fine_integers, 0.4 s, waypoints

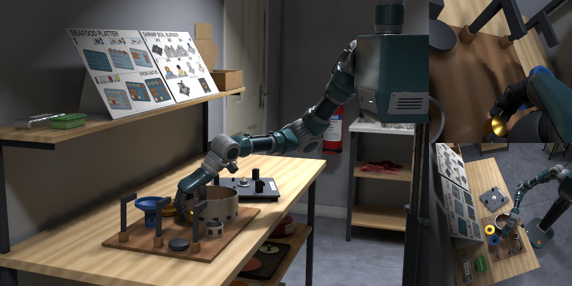R 567 -160 879, 6 -11 -99, 95 32 3, 20, tips 15 30 124, 24 64 125, 6 65 125, -10 41 57, -21 41 52. Base. Camera 590 1384 1390, -6 -98 -19, -100 6 0
56750,-15992,87946,17683,24563,-767,1964,1538,2970,12401,2406,6366,12519,644,6502,12533,-965,4145,5730,-2141,4139,5187,0,0,0

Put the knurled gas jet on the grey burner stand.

56415,-16573,92505,17526,24689,-760,501,1545,3773,12211,2352,6053,12431,636,5953,12354,-1065,4223,5601,-2112,4165,5162,0,-2,0
